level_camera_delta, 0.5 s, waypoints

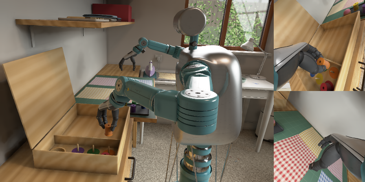R -54 340 1488, 0 100 0, -100 0 -2, 73, tips 15 3 125, 21 91 125, 4 91 125. L -98 408 740, 0 100 0, 81 0 -59, 23, tips 15 -27 124, 24 -66 126, 7 -65 125. Base. Camera 532, 1 32 95, 100 -4 0

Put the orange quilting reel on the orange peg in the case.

R500500500500500500501t500501500i500500500m500500500 L502537484499499501485t502487497i499508498m500506498 B500500500
